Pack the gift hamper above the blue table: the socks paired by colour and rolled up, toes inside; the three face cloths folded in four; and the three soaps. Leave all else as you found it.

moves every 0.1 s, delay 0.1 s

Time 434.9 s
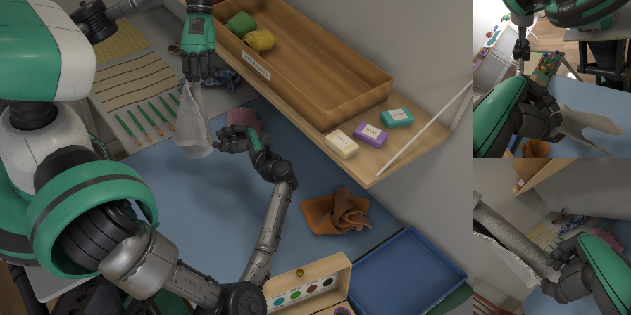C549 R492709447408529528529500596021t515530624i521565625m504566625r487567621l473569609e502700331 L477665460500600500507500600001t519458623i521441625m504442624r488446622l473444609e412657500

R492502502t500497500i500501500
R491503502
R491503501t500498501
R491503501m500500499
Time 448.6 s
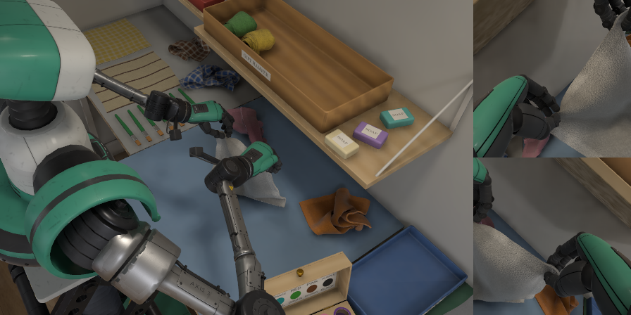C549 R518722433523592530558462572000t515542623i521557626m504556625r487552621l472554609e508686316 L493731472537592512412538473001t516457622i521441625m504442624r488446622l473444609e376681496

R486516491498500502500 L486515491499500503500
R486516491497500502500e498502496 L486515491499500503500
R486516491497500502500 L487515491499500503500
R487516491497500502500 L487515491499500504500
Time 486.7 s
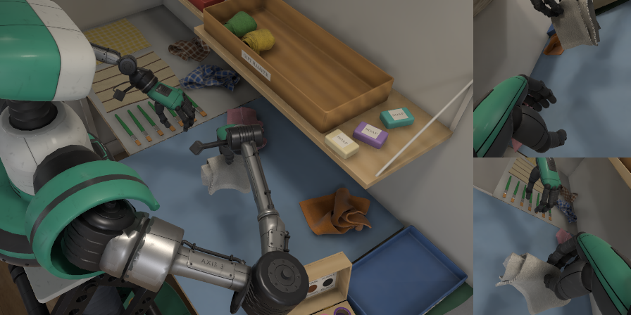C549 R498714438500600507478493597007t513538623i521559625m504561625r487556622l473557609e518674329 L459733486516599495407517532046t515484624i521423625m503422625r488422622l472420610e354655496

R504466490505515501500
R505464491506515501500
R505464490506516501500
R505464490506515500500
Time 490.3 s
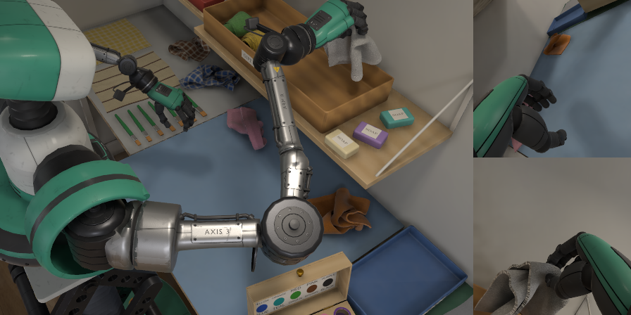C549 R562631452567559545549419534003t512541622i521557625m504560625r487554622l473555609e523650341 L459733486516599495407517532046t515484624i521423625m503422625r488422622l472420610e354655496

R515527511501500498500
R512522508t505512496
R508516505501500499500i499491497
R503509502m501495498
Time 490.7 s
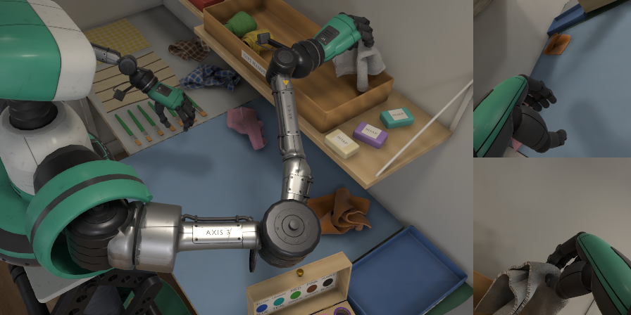C549 R569642457568557546547418533003t512541622i521557625m504560625r487554622l473555609e523657343 L459733486516599495407517532046t515484624i521423625m503422625r488422622l472420610e354655496

hold
R500500499t505513496r500499500l499499500
hold
hold
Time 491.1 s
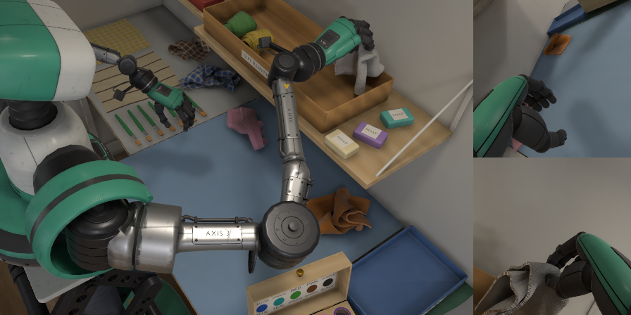C549 R569643457568557546547418532003t512541623i521557625m504560626r487553622l472555609e523657343 L459733486516599495407517532046t515484624i521423625m503422625r488422622l472420610e354655496

Ri499490497m500494498
Rt505513495r500499499
Rl500499500
Rt505514495i499490496m500494497r500499500
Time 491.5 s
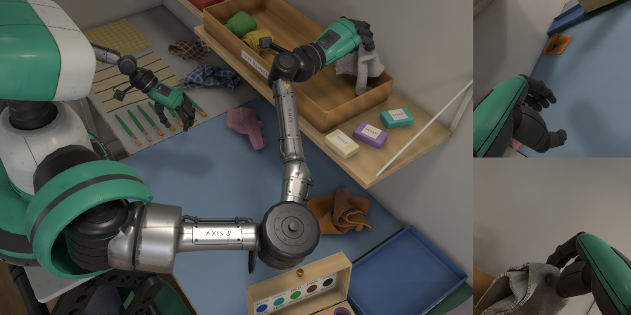C549 R569643457568557546547418532003t512541623i521557626m504559626r487552621l472554609e523657343 L459733486516599495407517532046t515484624i521423625m503422625r488422622l472420610e354655496

hold
hold
hold
hold
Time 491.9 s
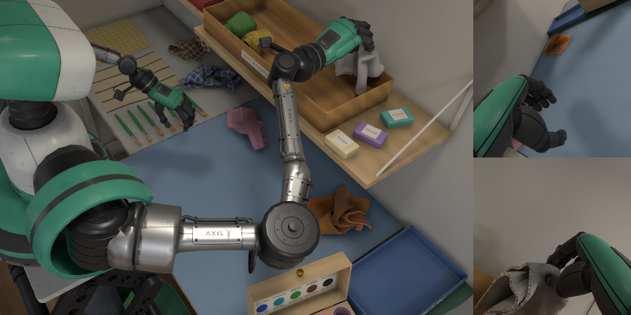C549 R569643457568557546547418532003t512541623i521557626m504559626r487552622l472554609e523657343 L459733486516599495407517532046t515484624i521423625m503422625r488422622l472420610e354655496

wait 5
R499494499499500502500
R498488498497500505500e502486501
R496481496495500508500
R494478494493500511500
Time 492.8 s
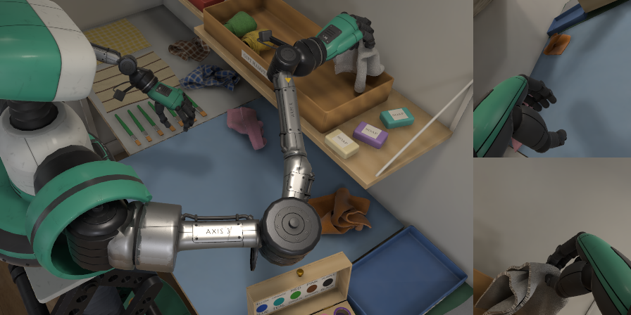C549 R568639456564563543552423536003t512540623i521557625m504559625r487552622l472554609e523653344 L459733486516599495407517532046t515484624i521423625m503422625r488422622l472420610e354655496

R492473493492500512500
R490473493492500511500
R488471492493500510500
R487470491495500508500
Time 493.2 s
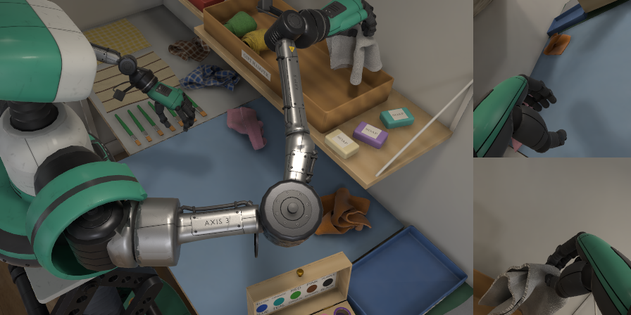C549 R564628453553577536564436543002t512541623i521556625m504559625r487552622l472554609e523643347 L459733486516599495407517532046t515484624i521423625m503422625r488422622l472420610e354655496

R485469490495500507500
R483469490495500507500e496476506
R481474489495500507500e496478504
R479482487495500507500e497484500
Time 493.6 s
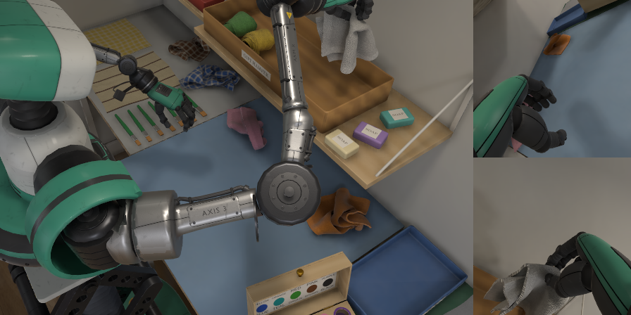C549 R556616448544584531570446548002t512541623i521556625m504558625r487552622l472554609e521634349 L459733487516599495407517532046t515484624i521423625m503422625r488422622l472420610e354654496

R476494484496499506500e499494494
R472497481497498505500e500496488
R467501477496497504500
R463500475496496504500
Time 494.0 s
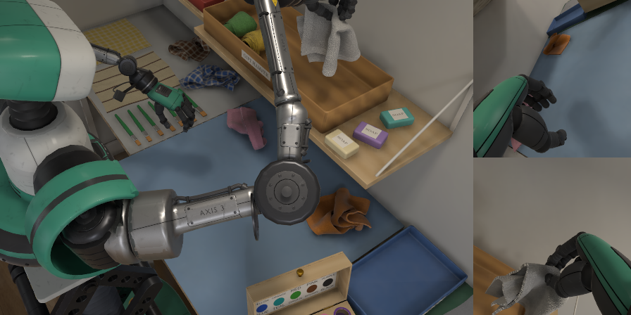C549 R544615440537589527572454552002t512541623i521556625m504558625r487552622l472554609e521632345 L459733486516599495407517532046t515484624i521423625m503422625r488422622l472420610e354655496

R460502475497496505500
R460503476497497505500
R463503478496497505500
R468504482496496504500
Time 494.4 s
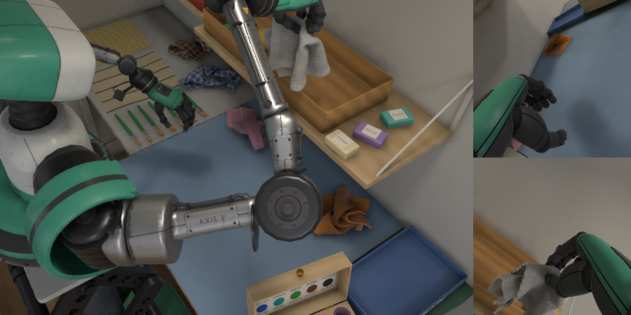C549 R528616430530592525572461558002t512540623i521556625m504558625r487552622l472554609e521632340 L459733486516599495407517532046t515484624i521423625m503422625r488422622l472420610e354655496

R474505487496494505500
R478509492495491505500
R481516495494488505500e501506493
R483524497493486505500
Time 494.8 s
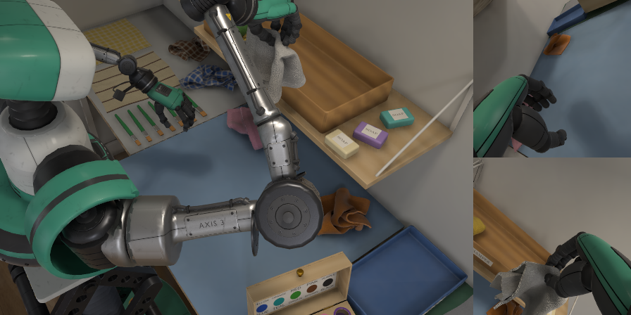C549 R517620426522595522566469569002t513540623i521556625m504558625r487552622l472554609e522633338 L459733486516599495407517532046t515484624i521423625m503422625r488422622l472420610e354655496

R484533498493486505500
R485540499494485504500
R486545501494485504500
R487547502493485505500
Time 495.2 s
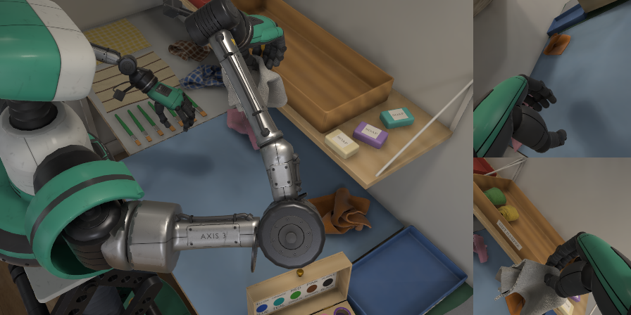C549 R511636425512598516551480584002t513540623i521556625m504558625r487552622l472554609e523643334 L459733486516599495407517532046t515484624i521423625m503422625r488422622l472420610e354655496

R488547504493485505500
R489546505494485505500
R491542507495485503500
R493539508496484502500
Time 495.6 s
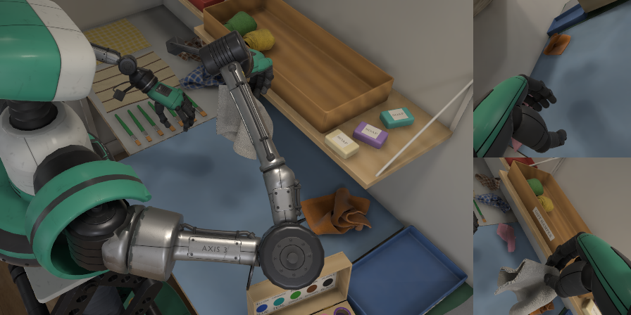C549 R506653427504599510534490593002t513540623i521556625m504558625r487552622l472554609e523651331 L459733486516599495407517532046t515484624i521423625m503422625r488422622l472420610e354655496

R493538509497484501500e498517496
R493538509497484501500e498516496
R493537509497484500500
R493537509498483500500
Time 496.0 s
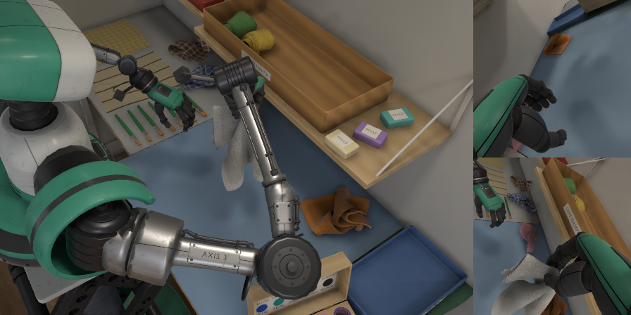C549 R503672431501600505509495600002t514540624i521556625m504557625r487552622l472554609e522660330 L459733486516599495407517532046t515484624i521423625m503422625r488422622l472420610e354655496

R493537509498483500500
R493537509498484500500
R494536508498484500500
R494535507498484500500
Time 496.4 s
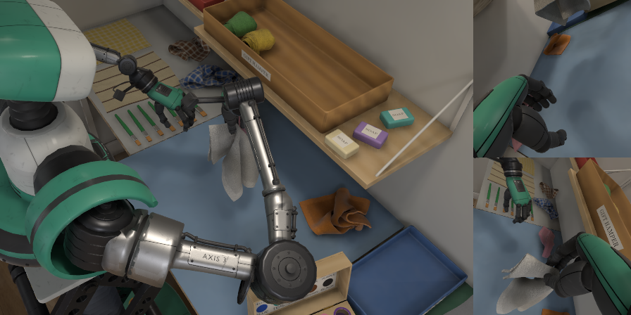C549 R500686434500600502487498599002t514540624i521556625m504557624r487552622l472554609e521666331 L459733486516599495407517532046t515484624i521423625m503422625r488422622l472420610e354655496

R495535507498485500500
R496534507499487500500
R496533506500489501500
R497533505500490500500
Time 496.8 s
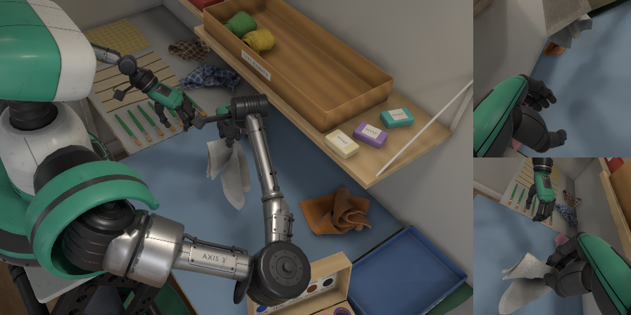C549 R498701437500600500467500594002t514540624i521556625m504557624r487552622l472554609e519672334 L459733486516599495407517532046t515484624i521423625m503422625r488422622l472420610e354655496

R497532505500490500500
R498531506500490500500
R498531505500490500500
R499530505500490500500
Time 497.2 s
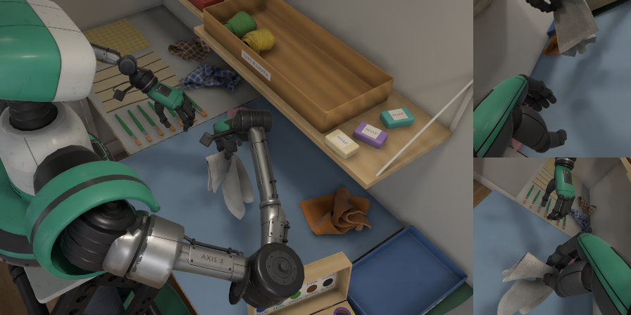C549 R497716439500600500452500588002t515540624i521556625m504557624r487552622l472554609e516679337 L459733486516599495407517532046t515484624i521423625m503422625r488422622l472420610e354655496

R499525504500492500500e497506505
R499517503501494500500
R500508501
R500503499500499500500
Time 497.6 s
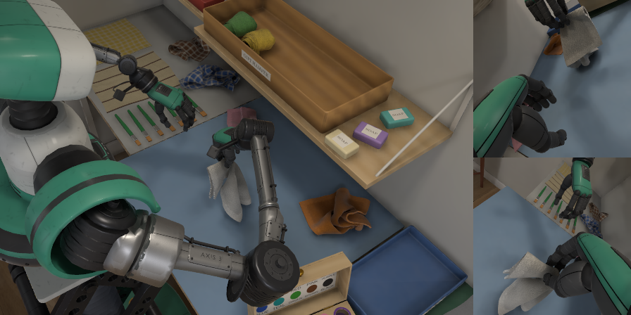C549 R496724441500600500444499583002t515540624i521556625m504557624r487552622l472554609e515681339 L459733486516599495407517532046t515484624i521423625m503422625r488422622l472420610e354655496

R500499499
hold
hold
hold
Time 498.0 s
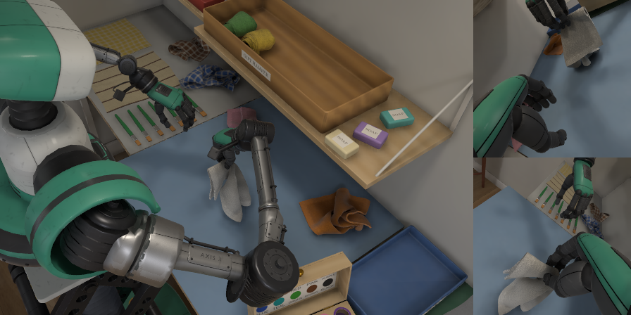C549 R496724440500600500444500583002t515540624i521556625m504557624r487552622l472554609e515681339 L459733486516599495407517532046t515484624i521423625m503422625r488422622l472420610e354655496

hold
hold
hold
hold
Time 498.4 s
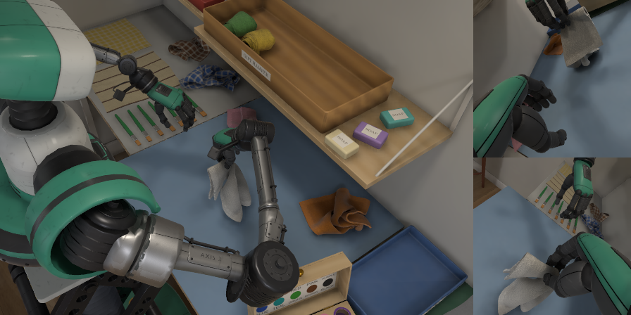C549 R496724440500600500444500583002t515540624i521556625m504557624r487552622l472554609e515681339 L459733486516599495407517532046t515484624i521423625m503422625r488422622l472420610e354655496

hold
R500496499500503500500 L501497499497498500500
R501491498500507500500 L502494498493497500500
R502485497500512500500 L504491498490495500500
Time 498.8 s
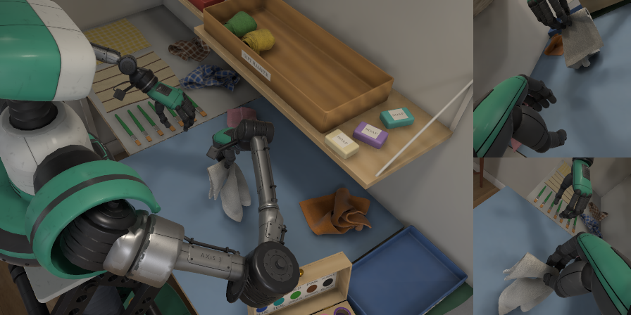C549 R496723440500600500446500584002t515540624i521556625m504557624r487552622l472554609e515681338 L460732486516598492406518530046t515484624i521423625m503422625r488422622l472420610e354655496

R502482496500515500500 L505490497487493500500
R502481496500516499500 L506489495486492500500
R502481496500516499500 L506489495486493500500
R502480496500516500500 L506489495486493499500
